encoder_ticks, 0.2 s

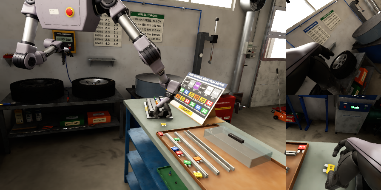R joints -22 43 69 64 -88 -114, 49 -558 39, -41 -25 -88, -23 96 -17, 25, tips 15 19 109, 23 74 110, 5 44 74, -11 40 66, -27 37 59. L joints -25 5 135 0 -45 -2, 408 288 310, 47 8 -88, -88 10 -46, 96, tips 15 12 123, 26 -105 124, 5 -106 125, -16 -106 122, -40 -102 103. Torso joints 714. Base. Camera -1001 -590 508, 94 15 -29, 18 -98 5
1800,2533,2830,2774,1041,750,25,15,19,109,23,74,110,5,44,74,-11,40,66,-27,37,59,1763,2104,3584,2045,1536,2022,96,15,12,123,26,-105,124,5,-106,125,-16,-106,122,-40,-102,103,714,0,0,2048

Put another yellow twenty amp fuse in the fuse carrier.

1850,2525,2776,2788,1008,613,25,16,19,109,23,73,110,5,44,75,-11,40,66,-27,37,60,1763,2104,3584,2045,1537,2022,96,15,12,123,26,-105,124,5,-106,125,-16,-106,122,-40,-102,103,714,0,0,2048
